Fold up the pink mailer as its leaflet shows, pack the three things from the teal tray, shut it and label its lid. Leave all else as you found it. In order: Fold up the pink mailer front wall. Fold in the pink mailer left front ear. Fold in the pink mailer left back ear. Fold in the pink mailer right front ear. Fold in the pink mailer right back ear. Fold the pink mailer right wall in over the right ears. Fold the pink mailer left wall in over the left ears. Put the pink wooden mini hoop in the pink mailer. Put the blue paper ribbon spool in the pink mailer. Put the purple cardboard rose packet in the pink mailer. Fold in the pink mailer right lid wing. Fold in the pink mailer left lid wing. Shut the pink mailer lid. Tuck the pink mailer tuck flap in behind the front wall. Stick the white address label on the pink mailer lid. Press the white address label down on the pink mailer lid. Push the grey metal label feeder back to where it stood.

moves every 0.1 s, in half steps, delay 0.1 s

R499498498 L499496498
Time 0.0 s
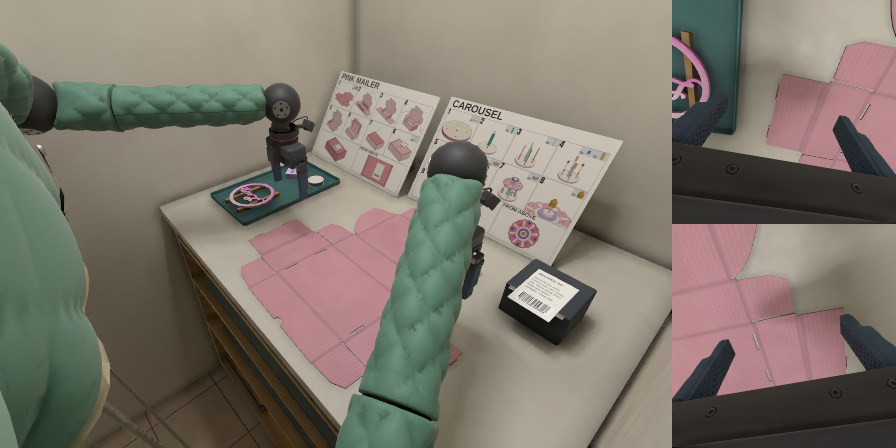C536 R542618378500600500563500422110e496606268 L466618461500600500563500422110e343551433

L501496497e511520489
Le512544471
R500496496 Le515562457
Le517566452
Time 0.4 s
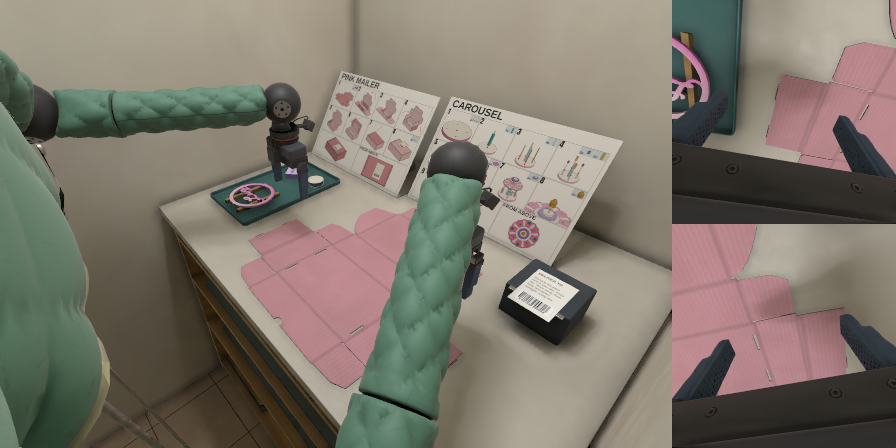C536 R542618378500600500563500422110e496606268 L466618461500600500563500422110e344558428

Le523566450
Le527564448
Le529562448
R499498498 Le533562448
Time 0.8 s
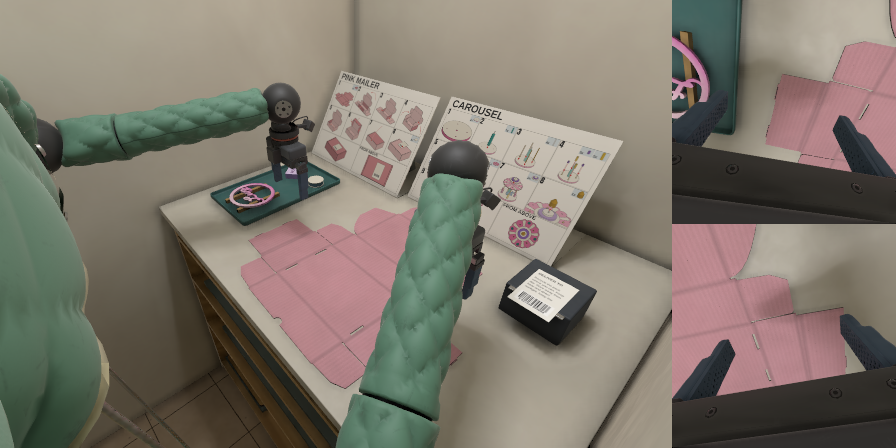C536 R542618378500600500563500422110e496605268 L466618461500600500563500422110e348571417

Le537562447
Le540560445
Le543554446
Le546552447
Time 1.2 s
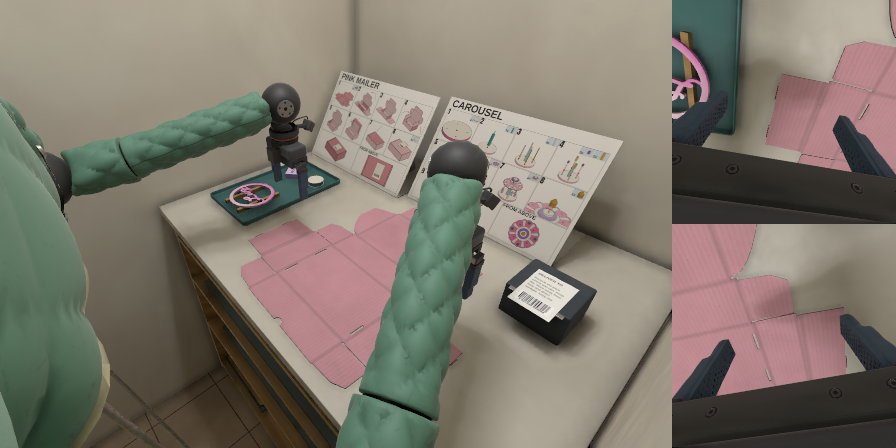C536 R542618378500600500563500422110e496606268 L466618461500600500563499422110e354583405

Le549550446
Le552548447
L499496498e555542448
Le552538453
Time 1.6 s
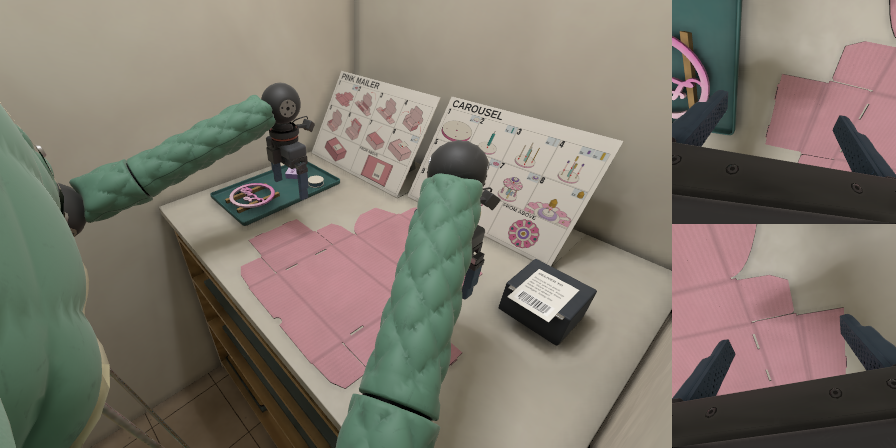C536 R542618378500600500563500422110e496606268 L466618461500600499563499422110e364593393

hold
hold
hold
hold
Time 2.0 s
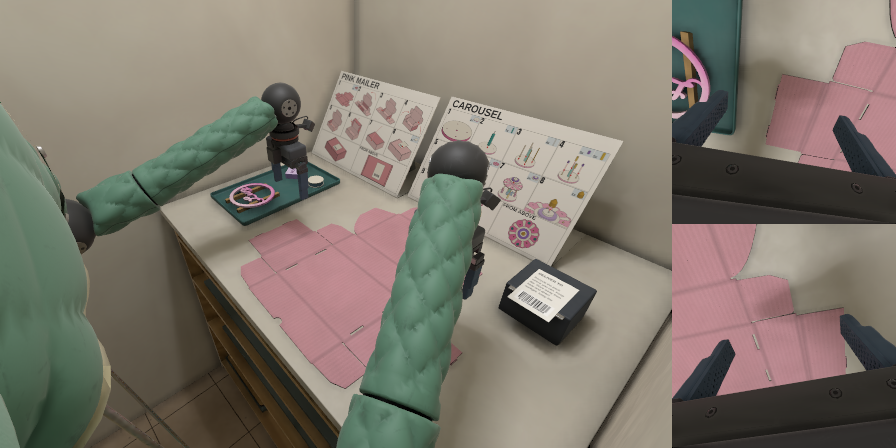C536 R542618378500600500563500422110e496606268 L466618461500600500563500422110e367596390

hold
hold
B496502500
B486507499
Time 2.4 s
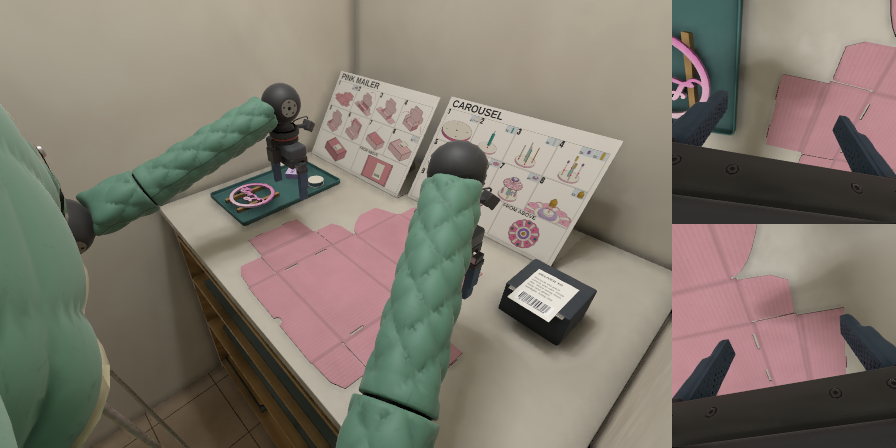C536 R542619378500600500563500422110e495606268 L466618461500600500563500422110e366596389

B474514498
B463520497
B454524497
B448528497
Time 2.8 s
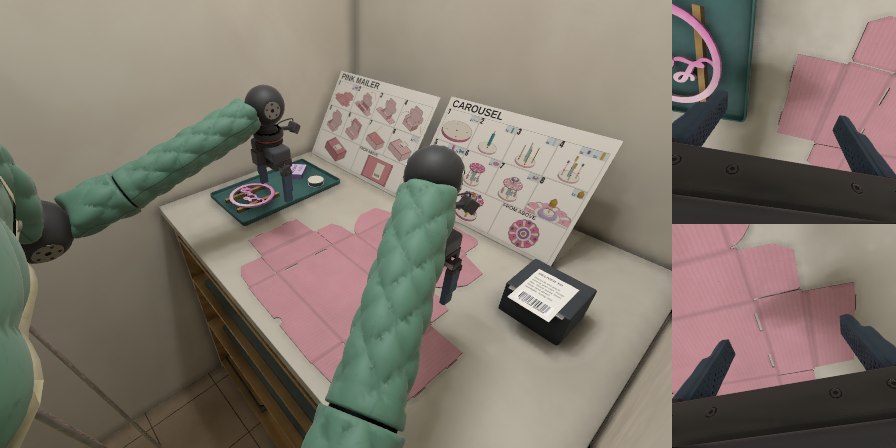C536 R527618374500600500562500422110e479606264 L451618457500600500562500422110e350596386

B444530496
B442531496
B442530496
B446528497
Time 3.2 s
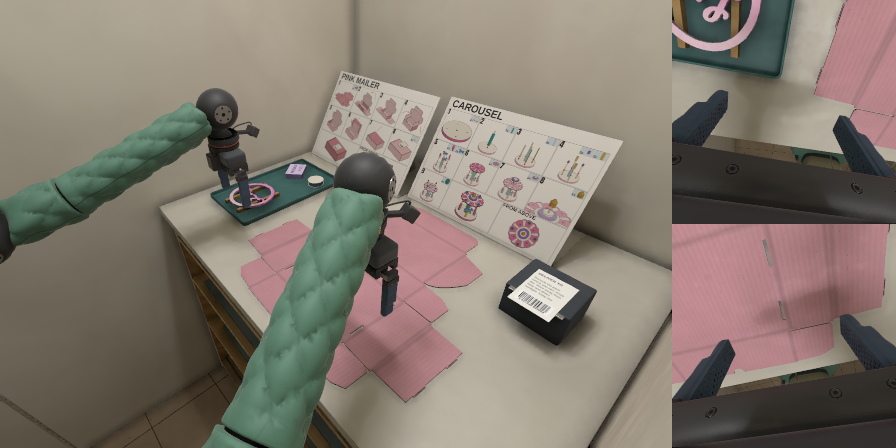C536 R501618367500600500561500421110e453606259 L426618452500600500561500421110e326596383

B454524497
B461521498
B473515498
B484508499
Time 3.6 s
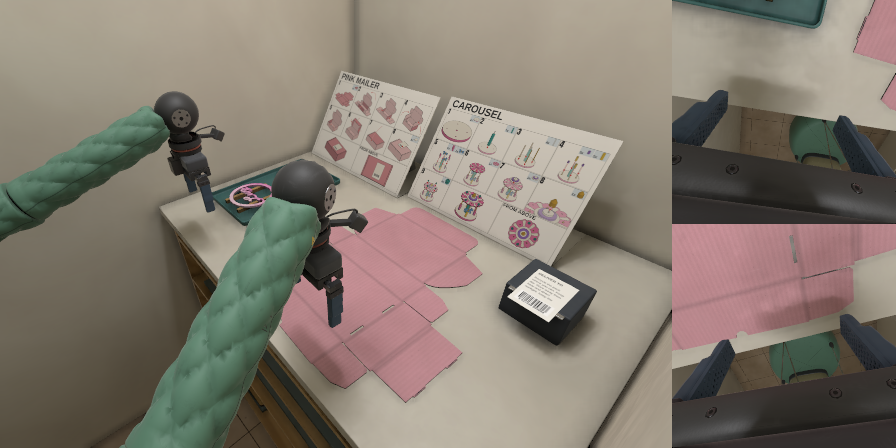C536 R483618363500600500561500421110e435606255 L409618448500600500561500420110e310596380

hold
hold
hold
hold
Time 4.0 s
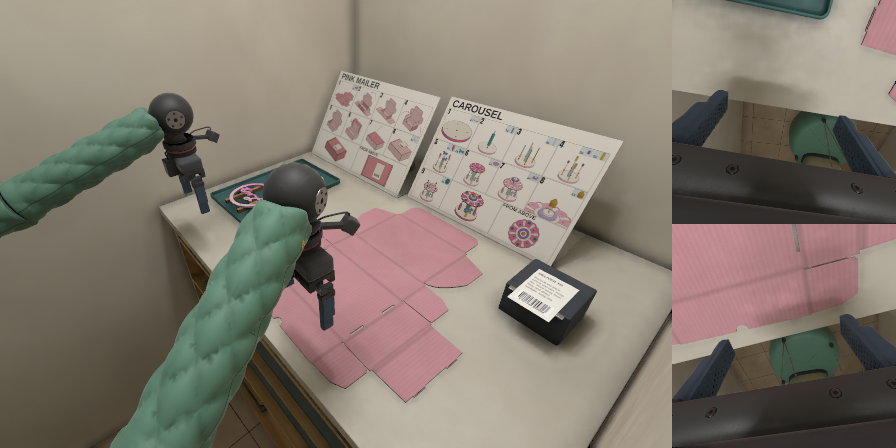C536 R483619363500600500561500420110e433606254 L409619448500600500561500420110e308596380

hold
hold
hold
hold
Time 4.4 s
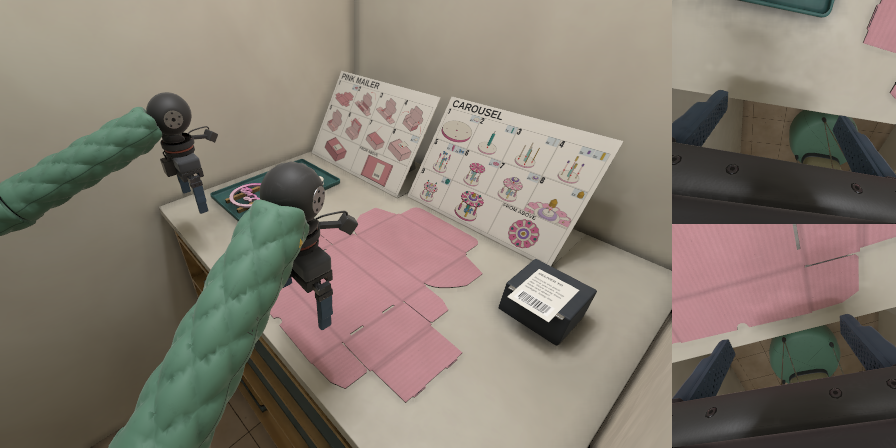C536 R482618363500600500561500420110e433606254 L408618448500600500561500420110e307596379

hold
R535506527506500493460 L523502465501500497460
R564512558512498487460 L543506431505500496460
R581514573514498481460 L555510411505500496460
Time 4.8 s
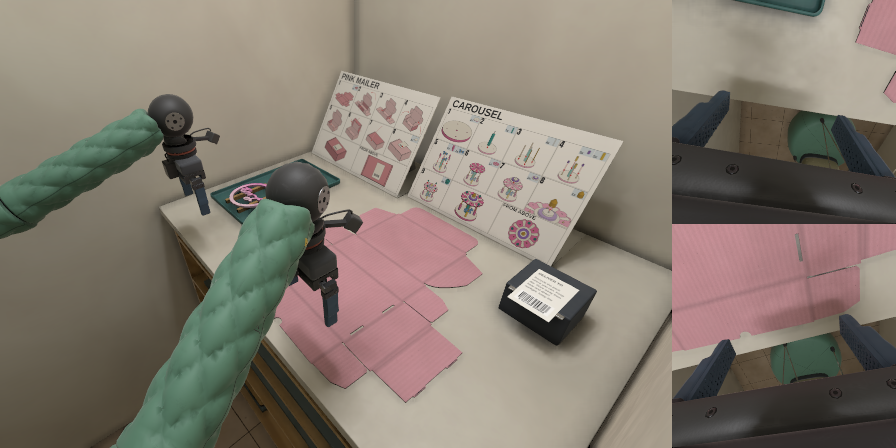C536 R489620369504600503561500421087e437604257 L413619441501600501561500420085e309598376

R580514571514498481473 L556510413504498494475
R580512571516498481500 L554510414504498494500
R574510567515498483500 L553508416504500494500
R548506543511500489500 L553508416504500494500
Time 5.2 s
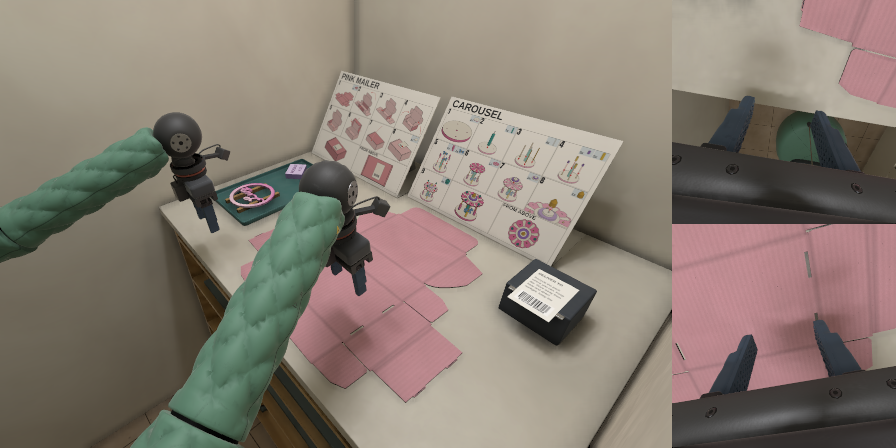C536 R505624384516598513562500422060e445600265 L424622424505600504561500421060e313602367

L554510414504500494500
R500498500 L554510414504500494500
L552508415504500494500
L555510416504500494500
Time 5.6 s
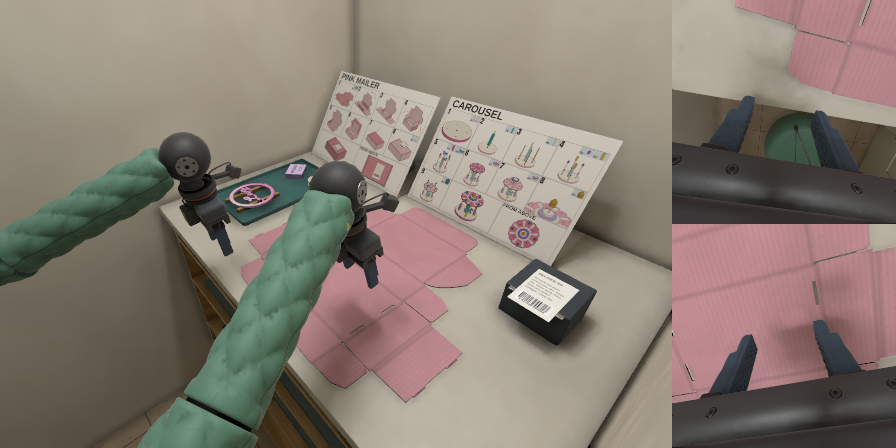C536 R508624386518597515562501421060e446599266 L436625406509599507561500421060e318606357

L555510418504500494500
L555510416504498494500
L550508422504498494500
L533504448
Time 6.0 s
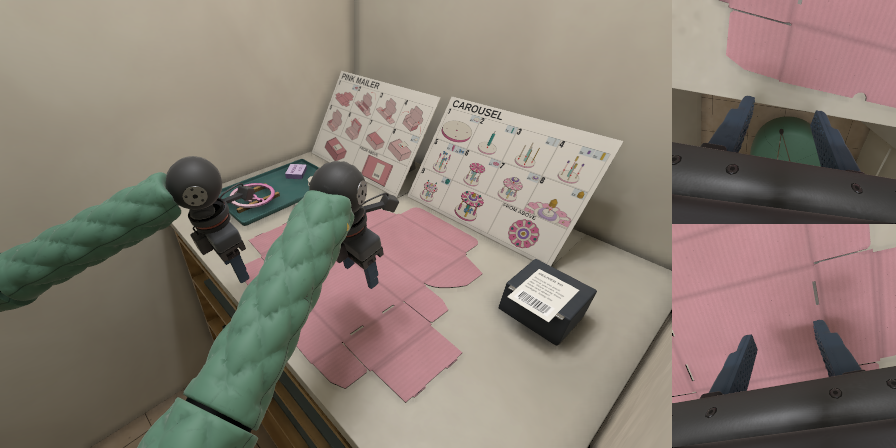C536 R508624386518597515562501421060e446599266 L447627390513599511562500422060e324608348

L513500478
hold
hold
hold
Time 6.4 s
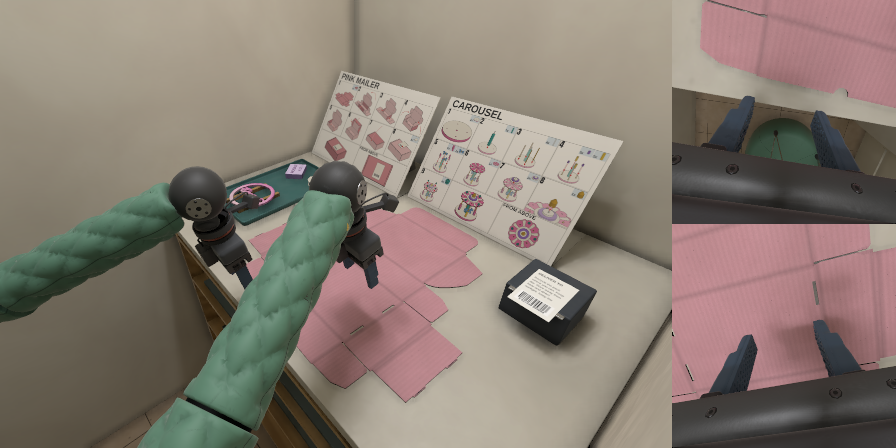C536 R508624386518597515562501421060e446599266 L449628387513599511562500422060e325609347

hold
R500494494 L499494496
hold
hold
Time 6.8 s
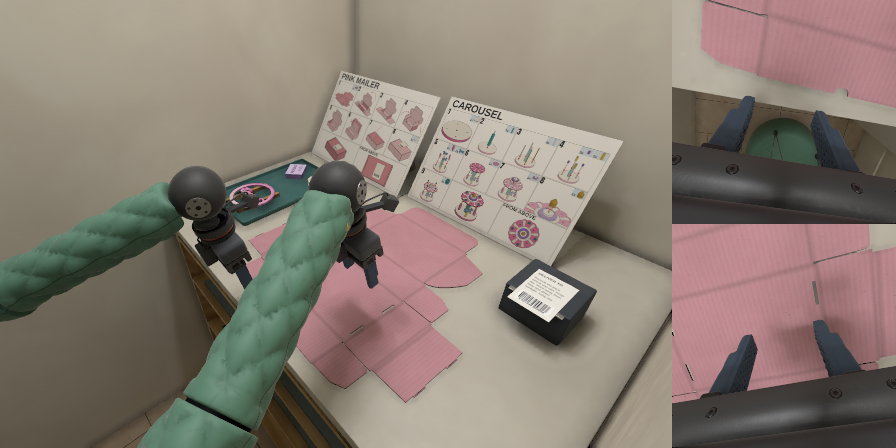C536 R508624386518597515562501421060e446599266 L449627387513599511562500422060e325609347

hold
R490516517493500509540 L506526487495504509500
R482536535484500519500 L513554478489508515500
R478544548480500525500 L517570474486508519500
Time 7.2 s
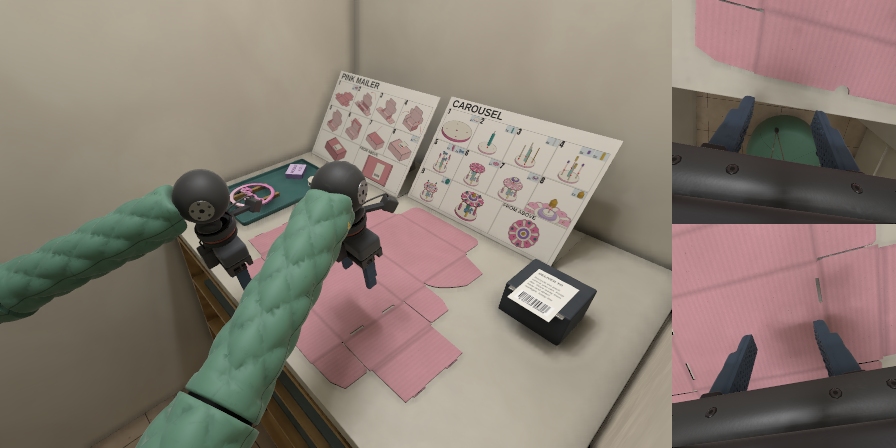C536 R506627390512599510562500421070e447597272 L450633385508599507560500420060e328609347

R478544543480500525500 L514562477488508518500
R478540541482500525500 L508536482492506512500
R477540539483500522500
R481538529486500519500
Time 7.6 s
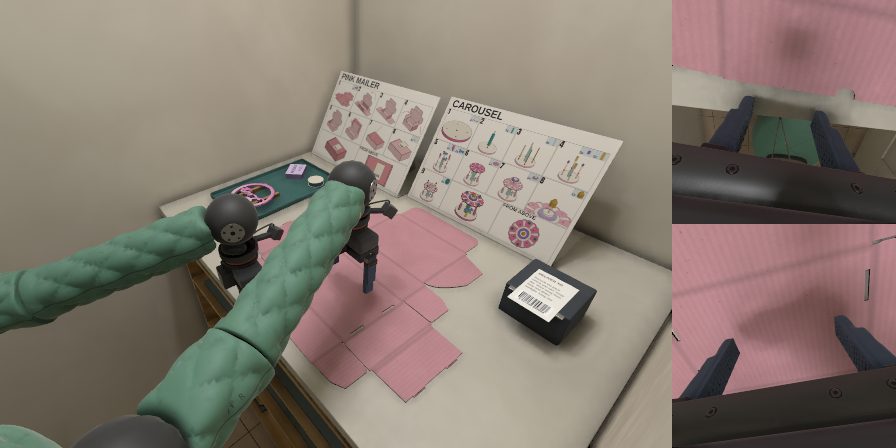C536 R501638400494600495562500421100e448589288 L452642382500600500557500418060e333609347

R489536515492500512500
R493528505
R497522499500498500500 L501498497
R498520494
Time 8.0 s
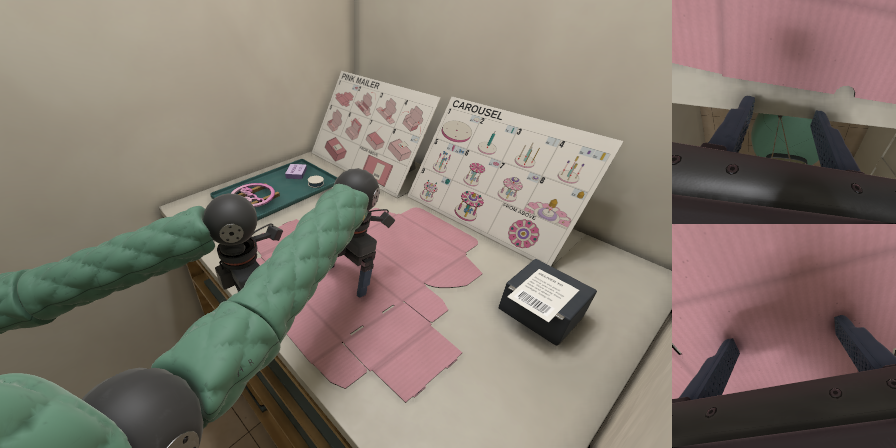C536 R500643402489599491562500421100e449586293 L452642382500600500557500418060e332609347

R498528494500496500500
hold
R498528494
hold
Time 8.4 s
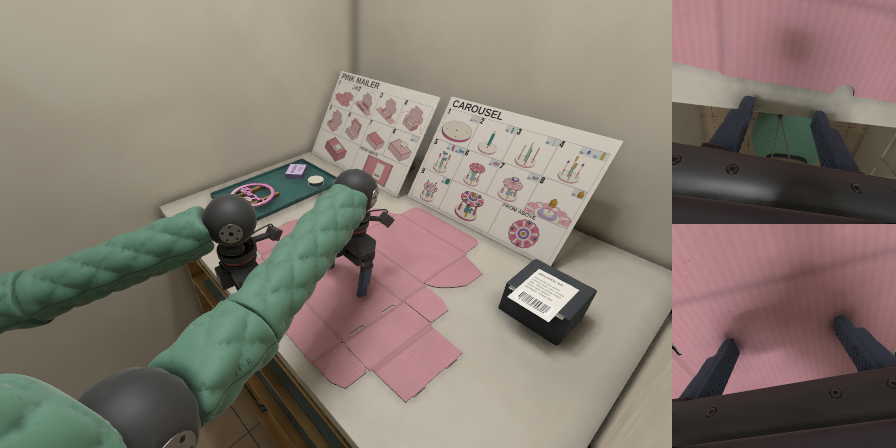C536 R500643402490599492562500421100e449585294 L452642382500600500557500418060e333609347

hold
hold
hold
L505508502
L511516506
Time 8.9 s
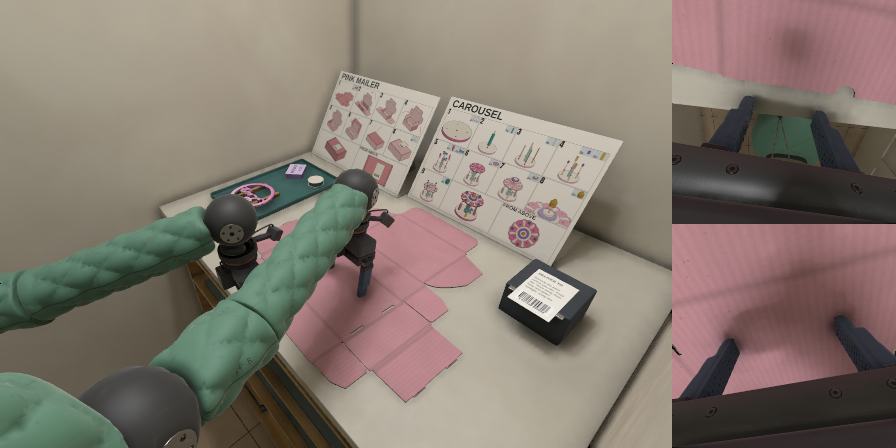C536 R500643402489599492562500421100e449585294 L452642382500600500557500418060e333609347

L511512506
L510502504
L509500505
L509500505
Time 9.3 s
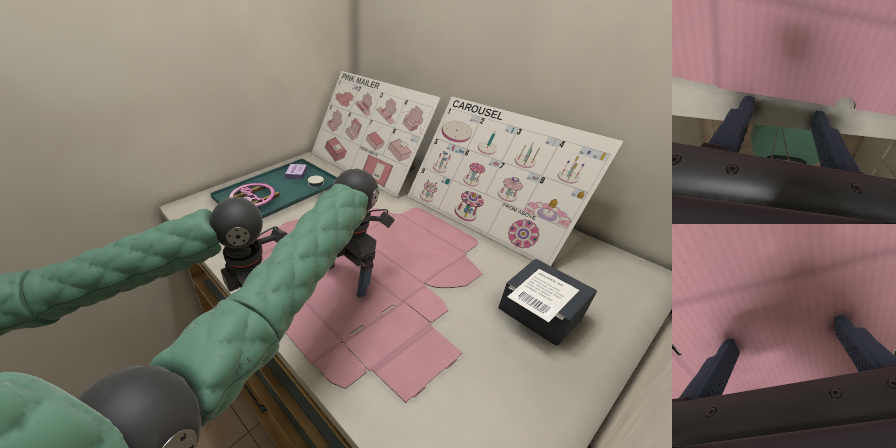C536 R500643402489599492562500421100e449585294 L454644384500600500557500418060e335609348

L508500503
L505500502
hold
hold
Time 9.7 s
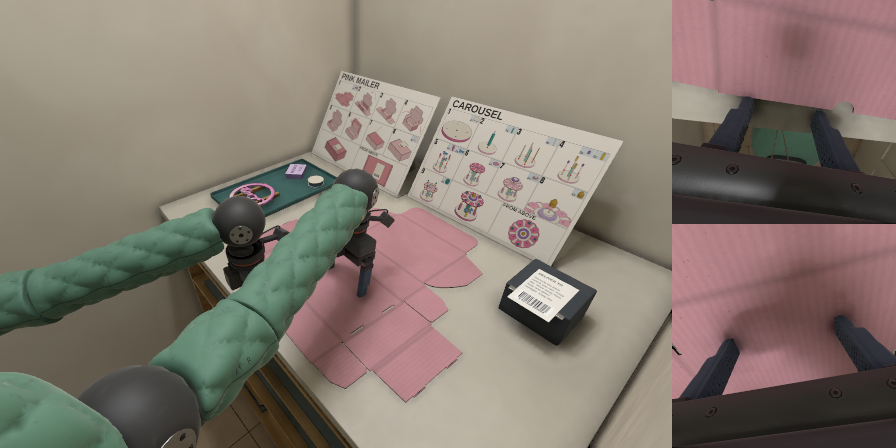C536 R500643402489599492562500422100e449585294 L454644384499600500557500418060e336609348

L504498500504500500500
L504496500508500503500
L504496500510500504500
L505496502510500503500
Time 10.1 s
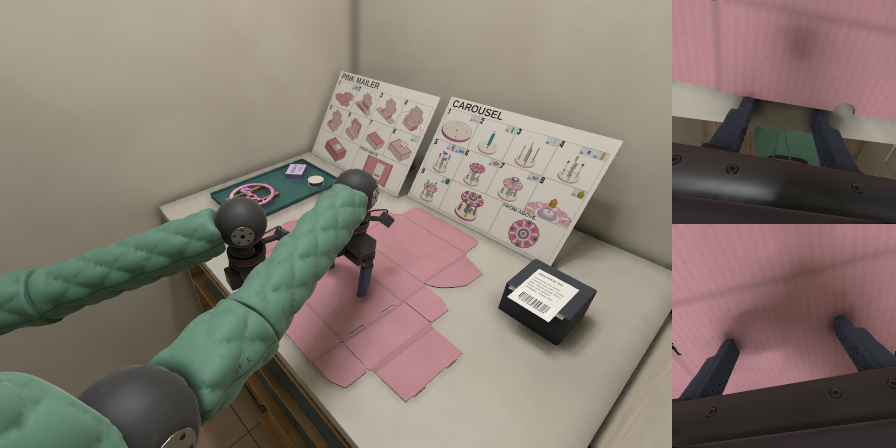C536 R500643402489599492562500422100e450585294 L454644384497600502557504418060e337609349

L507498501507494501500
L510498503504488499500
L507498501505488496500
R495530493 L505498502509492490500
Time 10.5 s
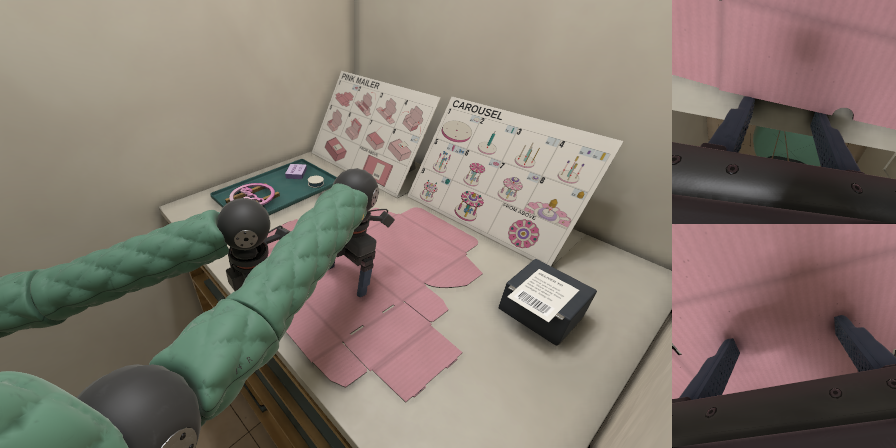C536 R500643402490599491562500422100e450585294 L455644384496600505562507422060e338609348

L504496500515496483500
L504496500519496477500
L505496502520498470500
L505496502518500465500
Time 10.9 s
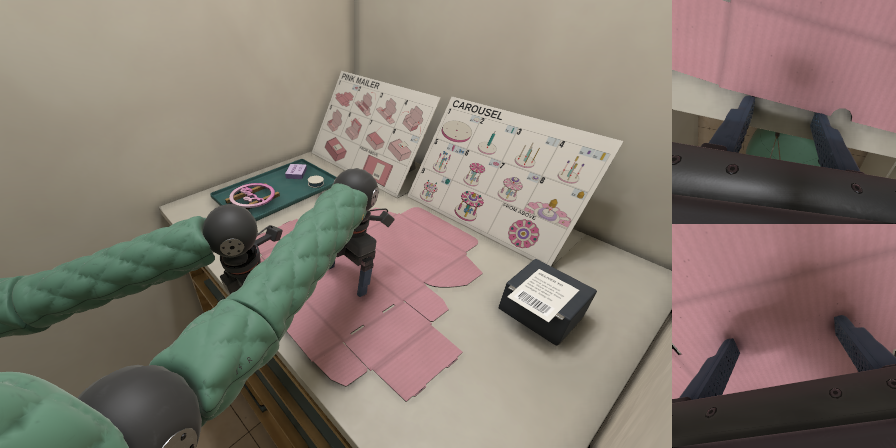C536 R500643402490599492562500422100e450585294 L455643384510598516564506423060e329609345

L506496504517502463500
L509492505520502464500
L511484506519504471500
L514476509516506476500
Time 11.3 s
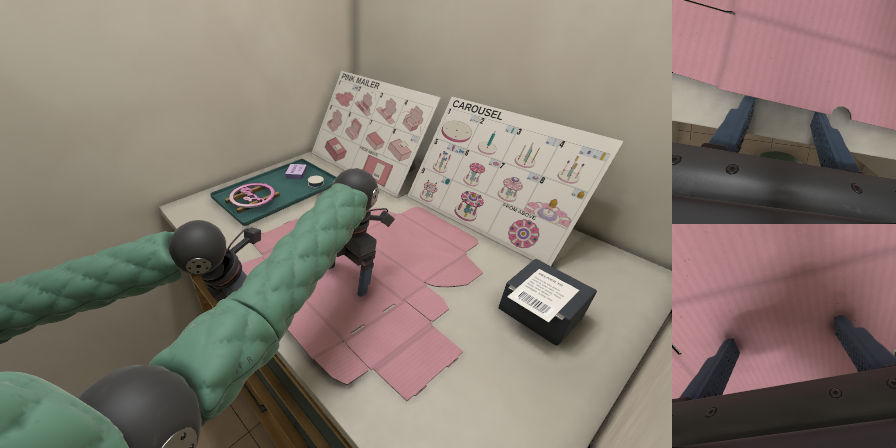C536 R500643402490599492562500422100e450585294 L456643385533590528563501422060e317609341

L518468512509504486500
L521466515
L525464520
L529468525
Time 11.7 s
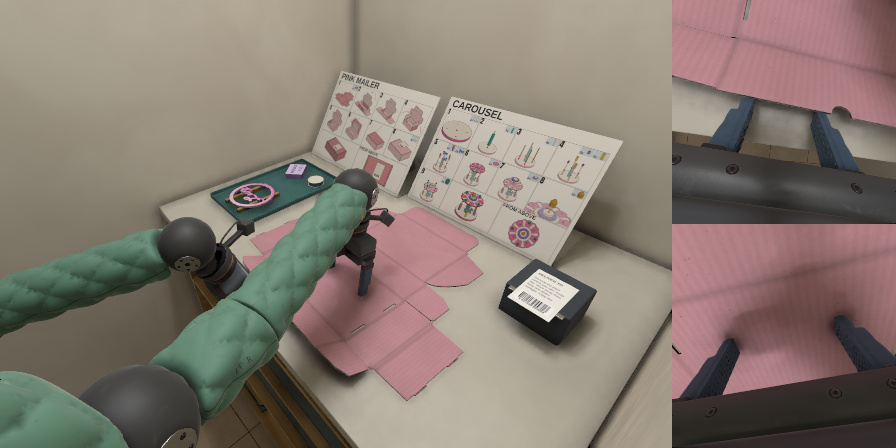C536 R500643403491599492562500422100e450585294 L459636388539587530562500421060e317609343

L529470529
L530476533
L530482537
L530486537
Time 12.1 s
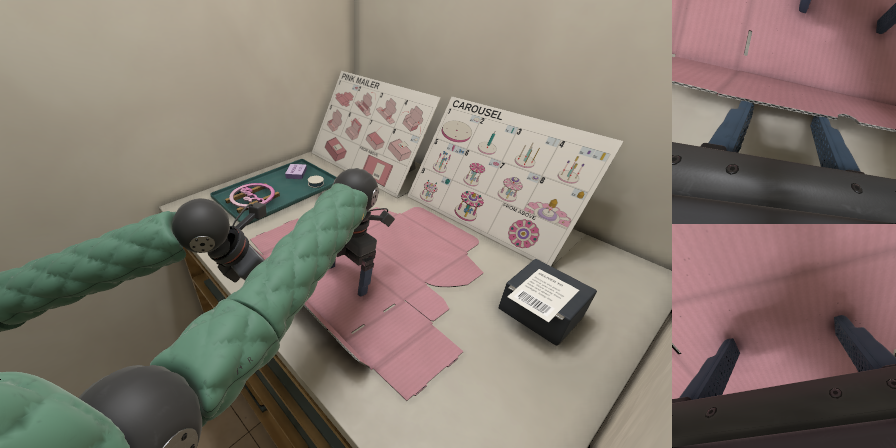C536 R500643403490599492562500422100e449585294 L465632394539587530562500421060e324608348

L532494537
L534502536
L533512534
L530520531
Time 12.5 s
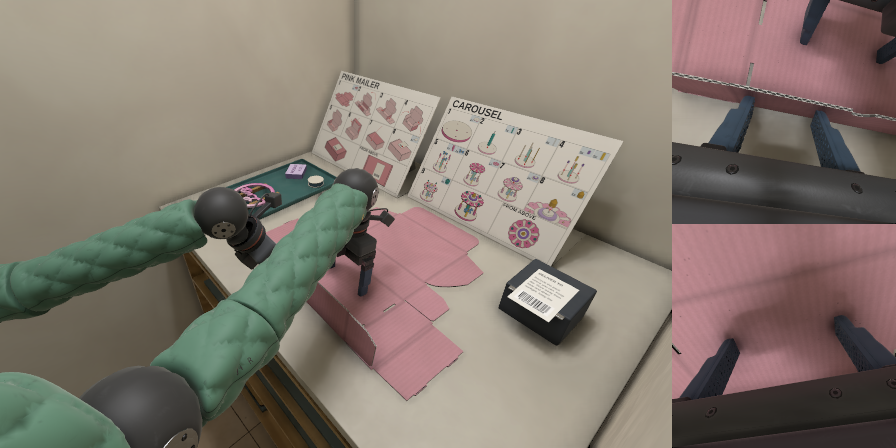C536 R500643403490599492562500422100e449585294 L471633402539587530562500421060e330608352

L527528524
L523530519
L513522510
hold
